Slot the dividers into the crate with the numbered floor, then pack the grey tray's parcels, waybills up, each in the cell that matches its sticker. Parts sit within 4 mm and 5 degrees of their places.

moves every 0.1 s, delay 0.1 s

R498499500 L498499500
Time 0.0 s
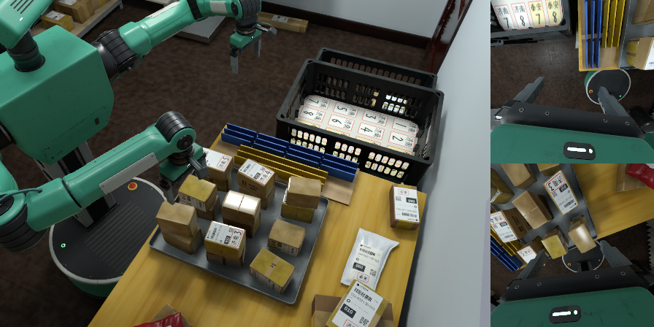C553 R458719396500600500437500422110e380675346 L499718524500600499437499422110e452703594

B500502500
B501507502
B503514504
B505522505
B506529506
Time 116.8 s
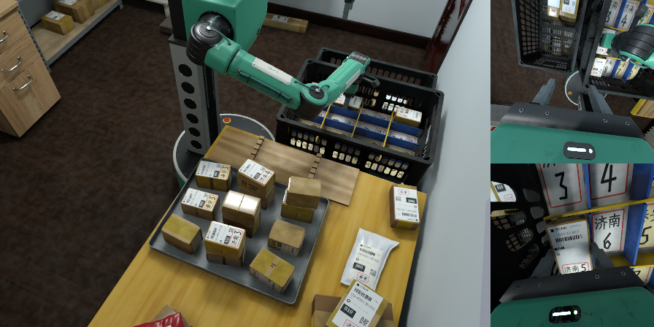C553 R611801564503600506461507408072e551731490 L601722609499600499461499408068e593691698

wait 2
R499499500500500500510
R499499500500500500505
R499497500
R499490500
R499480499
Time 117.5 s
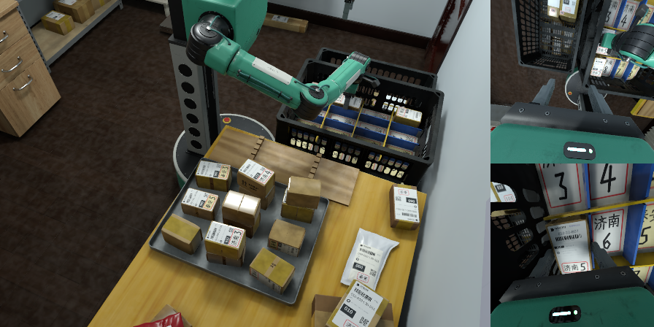C553 R611801564503600506461507408077e551731490 L601722609499600499461499408068e593691698

R499470499
R498463498500503500500
R495457493500512501500
R489456485501522502500
R479463471501526502500
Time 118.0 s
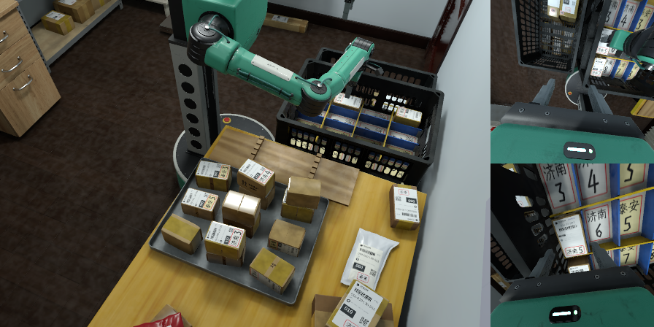C553 R609779561503600506444507417077e551721484 L601722609499600499461499408068e593691698

R471473459500526502500
R466481452500524502500
R465486451500522502500e467500454
R465489450500520502500
R465490450500520502500
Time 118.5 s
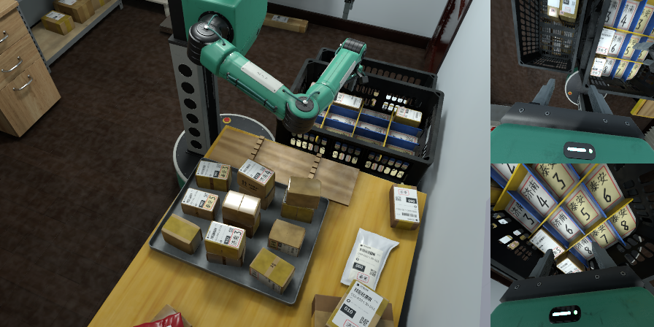C553 R594769539503600506416505447077e539718463 L601722609499600499461499408068e593691698

R464490450500520502500
R464490450500520502500
R464490450499521502500
R464490450499521501500
R464490450500520501500
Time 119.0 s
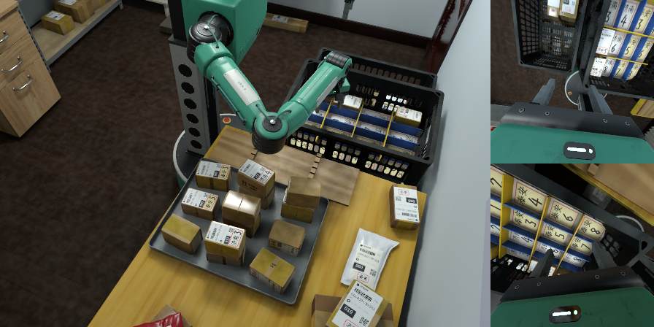C553 R574763511503600504401503483077e515716441 L601722609499600499461499408068e593691698

R465490450500520502500
R465489451500520502500
R465489451500520501500
R465489451499520501500
R465489451499520502500
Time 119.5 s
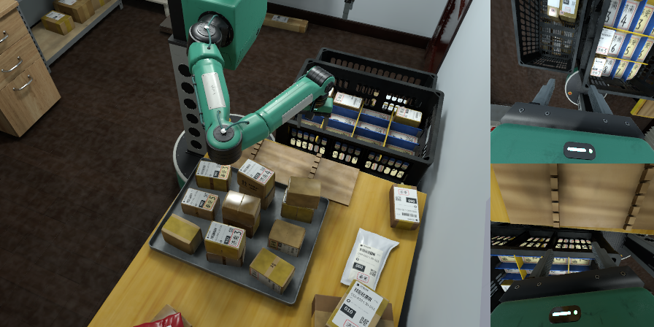C553 R555758484502600504403502522077e482711428 L601722608499600499461499408068e593691698

R466489451500520502500
R466489451500521501500
R465489452499521501500
R465489452499520501500
R466489452500520501500
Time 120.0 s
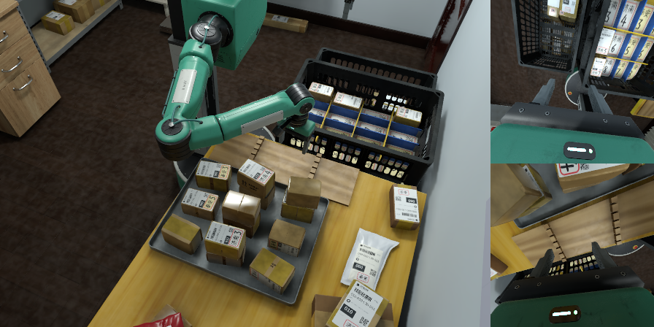C553 R535752456502600503419500559077e449704426 L601722608499600499461499408068e593691698

R466489451500520501500
R466488451499520501500
R466489452499520501500
R465489452499520501500
R465488452499520501500e475495510
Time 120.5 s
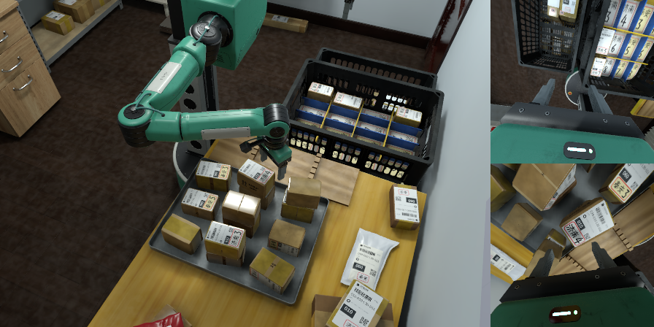C553 R516746429501600502448499585077e425697433 L601722608499600499461499408068e593691698

R466488452499520501500e480500509
R466489452499520501500e483499509
R466489452499521501500
R466489452499521501500
R466492452499521500500
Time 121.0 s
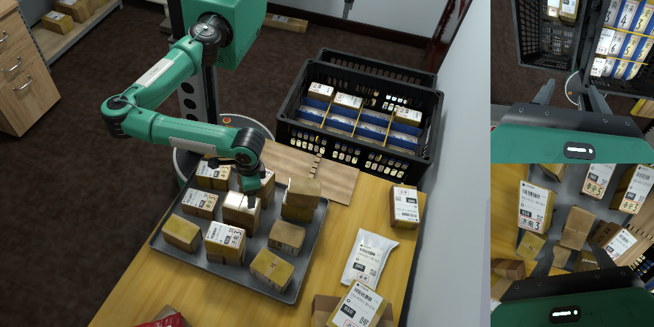C553 R497740401500600502485499599077e413694438 L601722608499600499461499408068e593691698

R467498454499522500500
R473509463498522501500
R481519474498520501500
R490520486499515501500
R496515496499508500500
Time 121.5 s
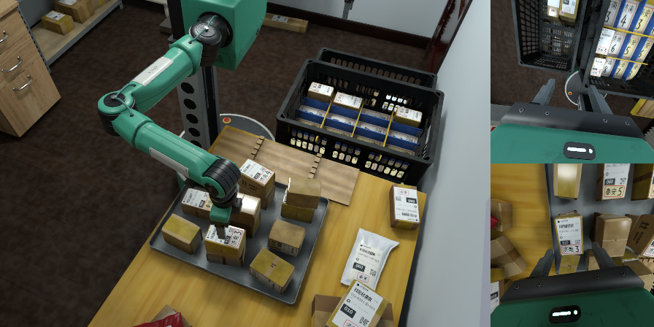C553 R482746380500600500527500596077e411693440 L601722608499600499461499408068e593691698

R499507501499503500500
R499502502
R500499501500500500500
hold
hold
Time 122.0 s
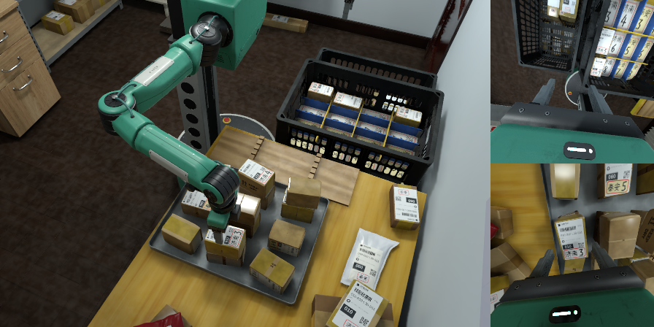C553 R482748380500600500529500596077e411693440 L601722608499600499461499408068e593691698

hold
hold
R500499502
R500499503
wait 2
R499507503500501500506e499505500
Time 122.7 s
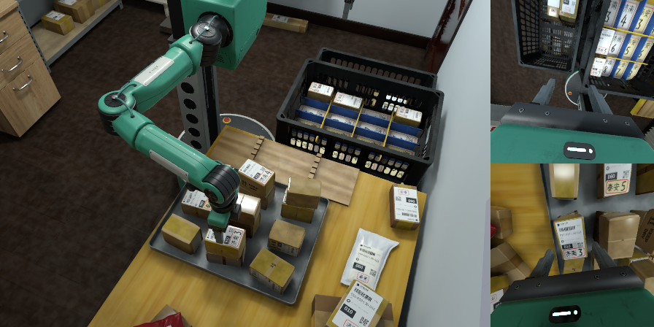C553 R482748380500600500529500596077e411693440 L601722608499600499461499408068e593691698

R498517504e497503502
R498523502
R498525502500500499500
R500521502
R500515501
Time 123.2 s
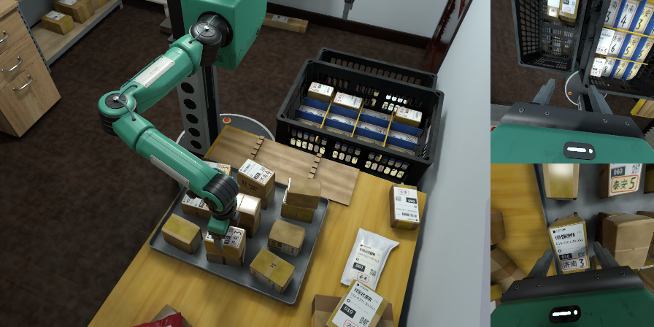C553 R482759381501600500530500595083e410693440 L601722608499600499461499408068e593691698

R500508501
hold
hold
hold
R499499501500500500496
hold
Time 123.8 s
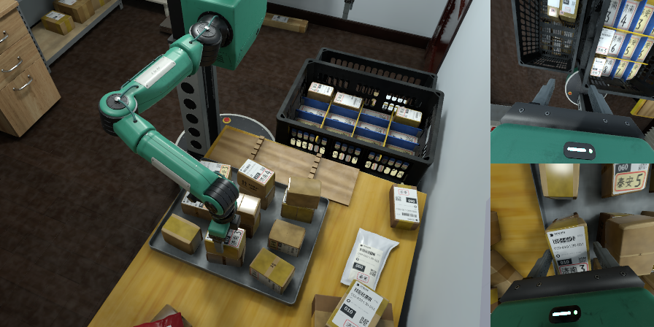C553 R482763381501600500530500595083e411693440 L601722608499600499461499408068e593691698

R500499501500500500496
R500498501499500500496
hold
R499498502500500500496
hold
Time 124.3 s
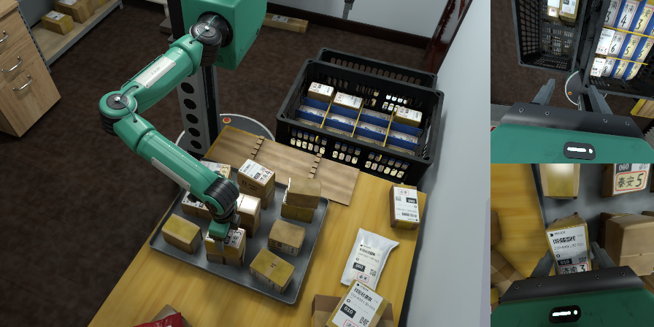C553 R482763381501600500530500595075e411693440 L601722608499600499461499408068e593691698

R499499501500500500496
hold
R500499501500500500496
hold
hold
R500494501
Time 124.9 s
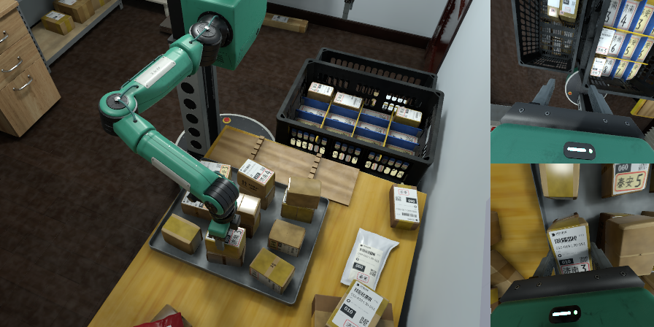C553 R482763381501600500530500595067e411693440 L601722608499600499461499408068e593691698

R500486501
R499474501
R500462501500498500500
R501452502500491500500
R502445503500481500500e504505497
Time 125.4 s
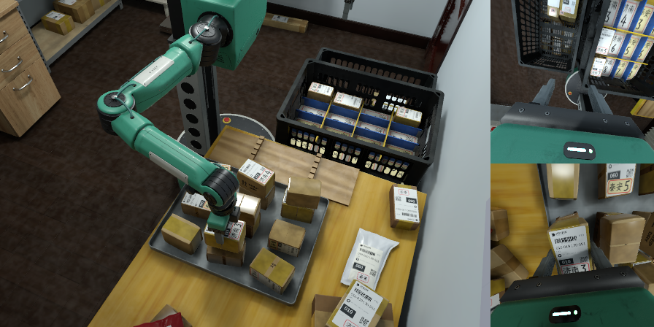C553 R482750381501600500527500596067e410693440 L601722608499600499461499408068e593691698

R509449511500475500500
R521462523501472499500
R531478534501473500500
R538492542500478500500
R540501545500481499500
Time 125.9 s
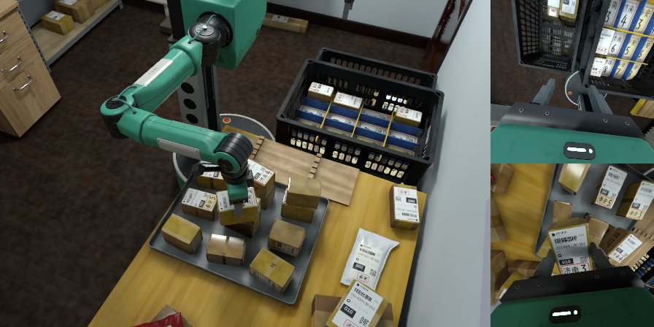C553 R493730392501600501480499598067e413694438 L601722608499600500461499408068e593691698

R540503546501481499500
R540504546501481499500
R541504546500481499500
R541503545500482499500
R541503545501482499500
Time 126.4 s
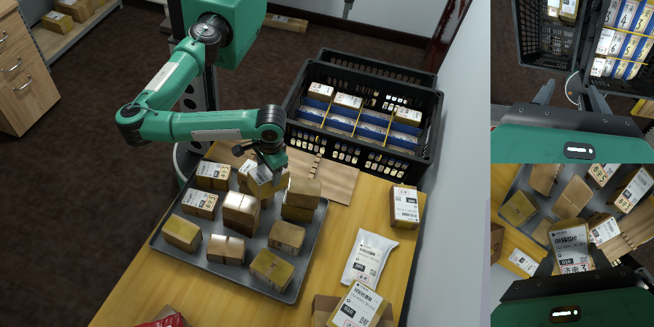C553 R516733417501600501446500584067e424696433 L601722608499600500461499408068e593691698

R540503546501481499500
R540503546500481499500e544506488
R540503545500482499500e547505490
R540503545500482499500e549505492
R540503545501481499500
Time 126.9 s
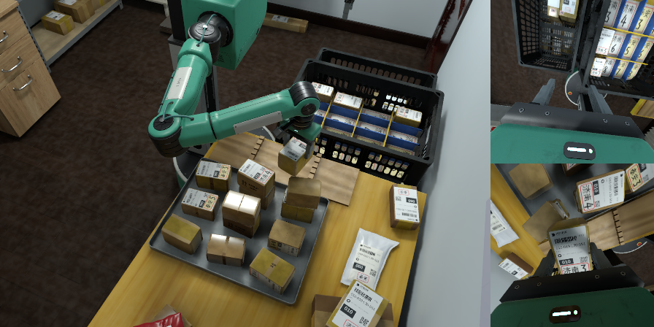C553 R539735442502600502420500560067e446700426 L601722608499600499461499408068e593691698

R540502545501481499500
R540503545500482499500
R540503545500482499500
R540503545500481499500
R540503544500481499500
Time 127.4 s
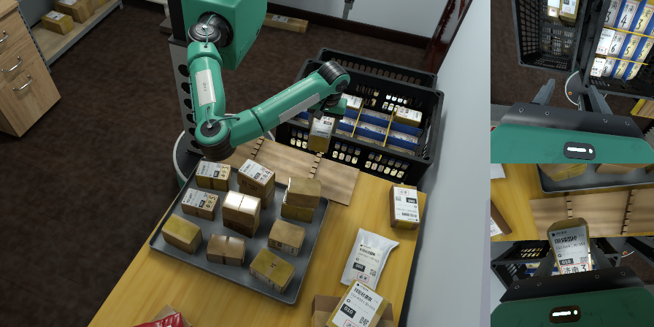C553 R562737467502600503404501527067e476704426 L601722608499600499461499408068e593691698

R540503545500481499500e556502516
R539503545500482499500
R539503544500482498500
R540503544501481498500
R540503544501481499500
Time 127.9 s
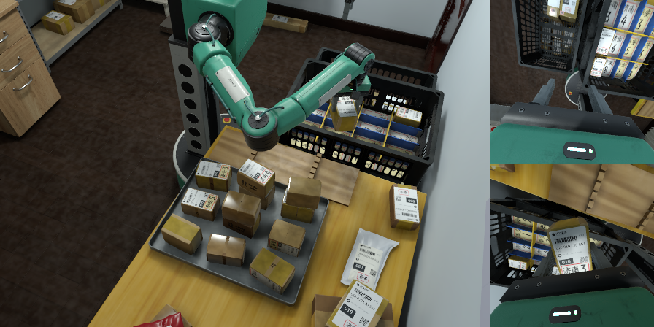C553 R588740494502600504401502487067e513706439 L601722609499600499461499408068e593691698

R539503544500482499500
R540503545500482498500
R540503544500481498500
R540503543500481498500
R540503543500482498500
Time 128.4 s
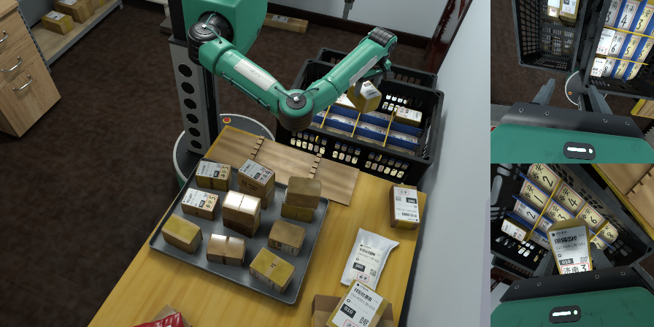C553 R608742516502600504410503456067e534706455 L601722609499600499461499408068e593691698

R539503543500482498500
R539503543500481498500
R540503543500481498500
R540505543500481498500
R534516537500482498500
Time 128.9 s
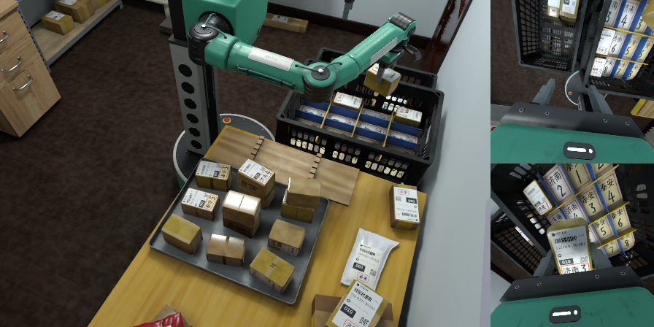C553 R631745541502600505432505427067e553703482 L601722609499600499461499408068e593691698

R526534527501484498500
R516548515501486498500
R506555504500489498500
R500554498500492499500
R498547498500494499500
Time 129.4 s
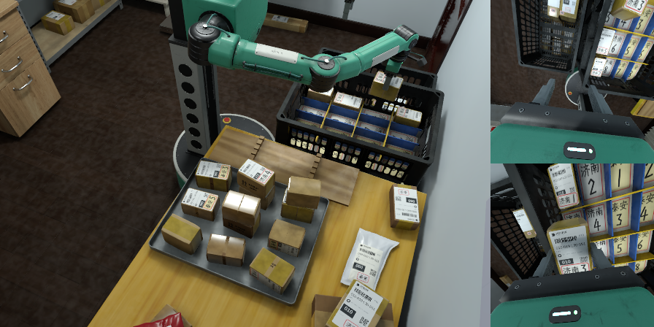C553 R642771552502600506456506411067e559714503 L601722609499600499461499408068e593691698

R498535499500495499500
R498522499
R498511499500499500500
R498504499500499500500
R499500499
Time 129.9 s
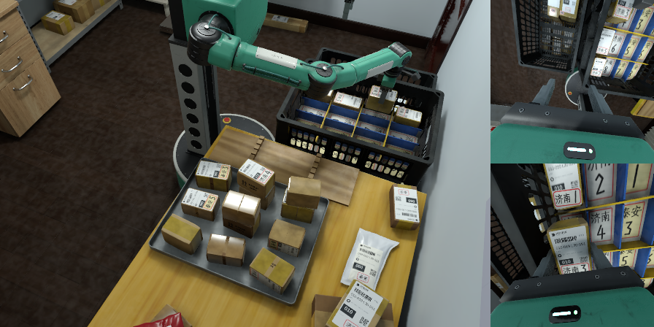C553 R642783552503600506461506408067e558719504 L601722609499600499461499408068e593691698

hold
hold
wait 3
R497499498
R497499497
hold
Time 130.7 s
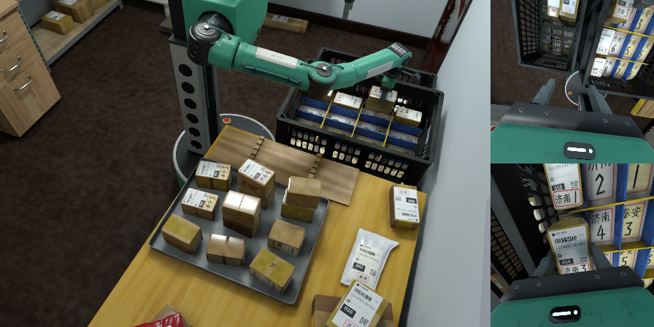C553 R642783551503600506461506408067e558720504 L601722609499600499461499408068e593691698

hold
R499505500
R498513500499501499500
R498520500
R499523500
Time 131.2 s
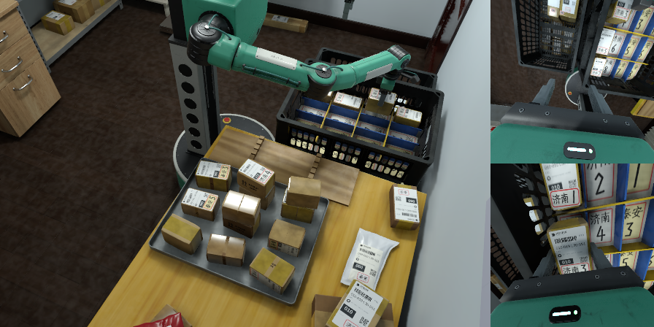C553 R642787551503600505460506408067e558721504 L601722609499600499461499408068e593691698

R498522500
R498518500
R498514500
R499510499
R499505499
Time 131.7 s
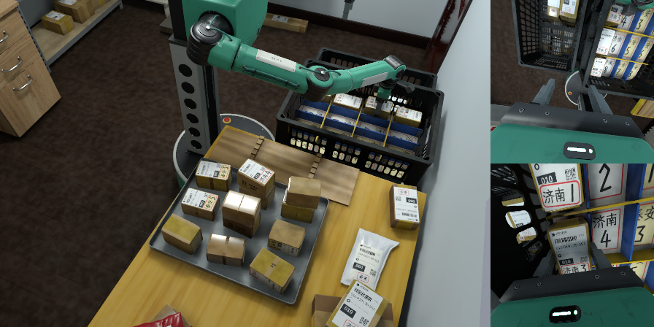C553 R641798551503600505460506409067e557727508 L601722609499600499461499408068e593691698

hold
hold
R498500500500500500510
R498500500500500500505 L499499499
hold
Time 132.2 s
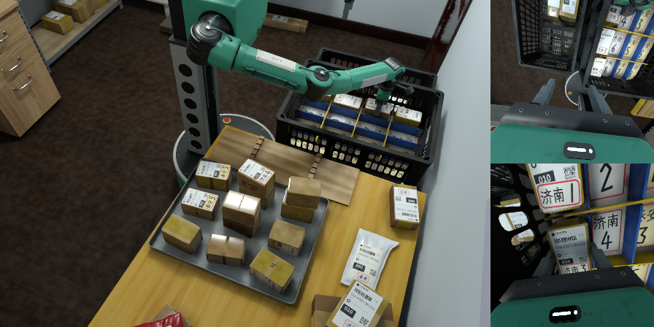C553 R642800551503600505460505409078e557727509 L601722609499600499461499408068e593691698

R499498499
R499493499
R499484499
R499474499
R499465500
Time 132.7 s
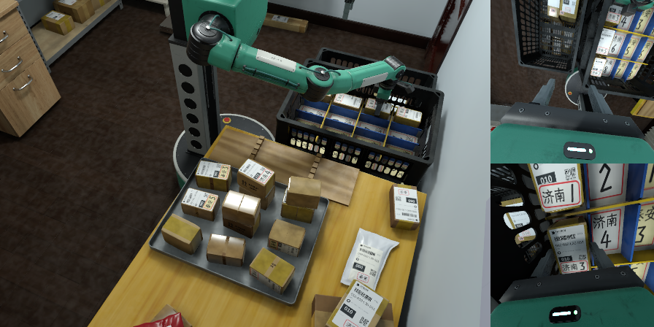C553 R642797551503600504460505408072e557726507 L601722609499600499461499408068e593691698

R495459497501507500500
R491455491501519501500e498486479
R481459480501526502500
R469469469501528502500
R461478460500528502500
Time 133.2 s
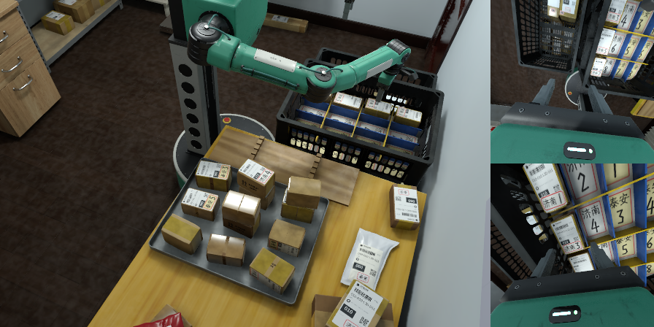C553 R636774545503600505435506424072e554717488 L601722609499600499461499408068e593691698

R457485456500526502500
R456488456500524502500
R456490456501524502500
R457490456501524502500
R456491455500523502500
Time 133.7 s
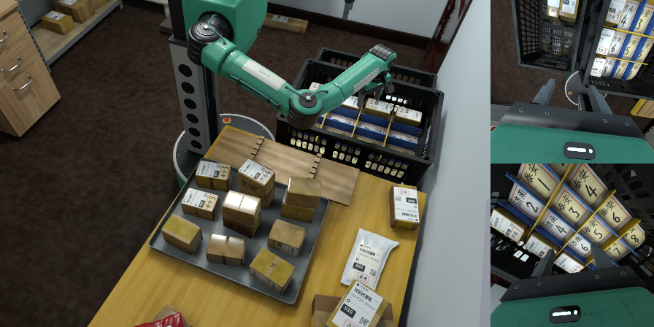C553 R615767524503600504409505460072e540717464 L601722609499600499461499408068e593691698

R456490455500523502500
R456490456500524502500
R456491456500524502500
R456491456500523501500
R456491455501523501500
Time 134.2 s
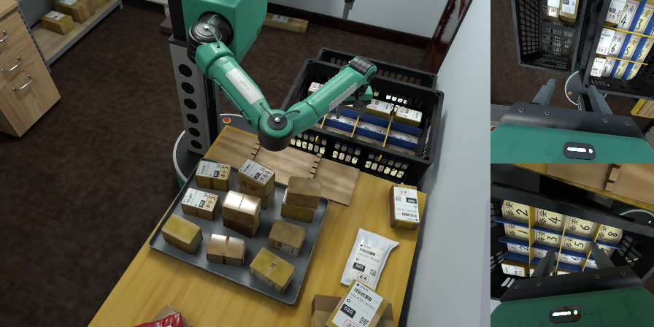C553 R591761500503600503400503504072e516716442 L601722609499600499461499408068e593691698

R456490455501524502500
R457490456500524502500
R457490457500523502500
R457490456500523501500
R457490456500524501500
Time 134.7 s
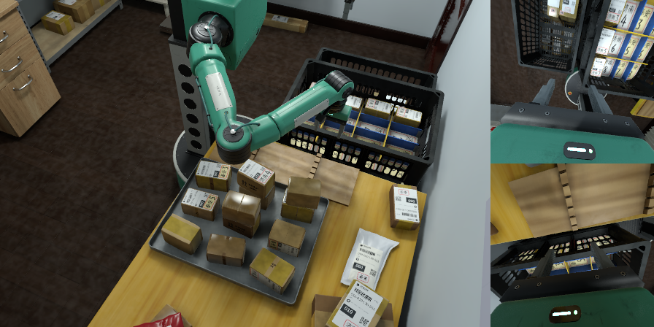C553 R567756475502600503412501548072e486712429 L601722608499600499461499408068e593691698

R457489457500524501500
R457489457500523501500
R457490457499523502500
R457490457499523502500
R458489457500523501500
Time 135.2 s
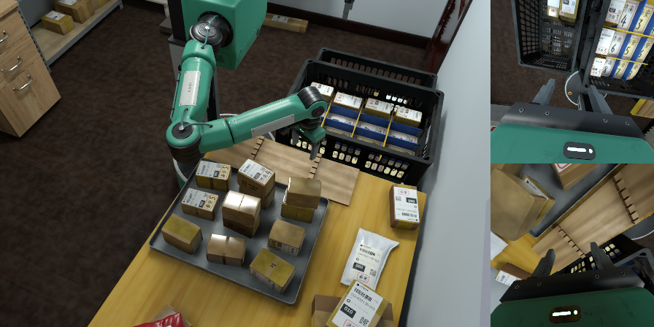C553 R543751451502600502443500582072e453705426 L601722608499600499461499408068e593691698

R458489457500524501500
R457489457499524501500
R457490458499523500500
R458490458499523500500
R458490457500524501500
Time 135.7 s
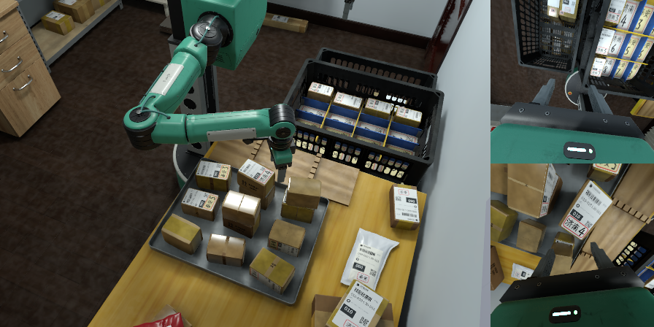C553 R517745424501600501489500599072e422695434 L601722608499600499461499408068e593691698

R461494461500523501500e474494512
R466500467499521501500e481497510
R476505476499517501500
R487509487499512500500
R495508496499507500500
